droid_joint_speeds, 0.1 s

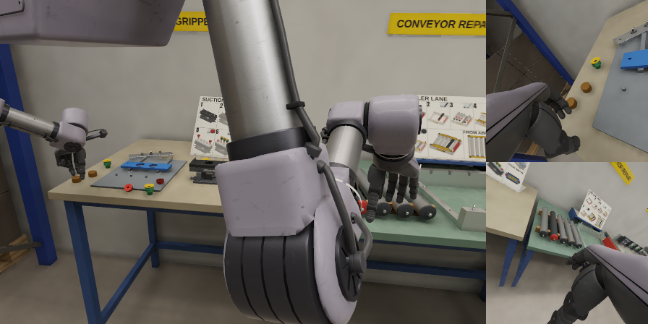R joints -15 22 125 14 -71 13, 400 -340 167, 0 0 -100, 100 0 0, 96, tips 15 -12 123, 26 105 124, 5 106 125, -16 106 122, -40 102 103. L joints -41 44 104 -3 -68 112, 211 575 59, 0 -1 -100, -12 -99 0, 41, tips 15 -19 124, 23 -75 125, 5 -75 125, -11 -40 66, -27 -37 60. Torso joints 632. Base. Camera -201 -436 444, 76 56 -33, 60 -80 2

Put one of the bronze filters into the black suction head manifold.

[0.01, -0.02, 0.00, -0.01, 0.00, -0.01, 0.00, 0.000, 0.000, 0.000, 0.000, 0.000, 0.000, 0.000, 0.000, 0.000, 0.000, 0.000, 0.000, 0.000, 0.000, 0.000, 0.00, 0.16, -0.02, 0.16, -0.03, 0.11, 0.57, 0.000, 0.000, 0.000, 0.000, 0.000, 0.000, 0.000, 0.000, 0.000, 0.000, 0.000, 0.000, 0.000, 0.000, 0.000, 0.000, 0.000, 0.000, 0.00]
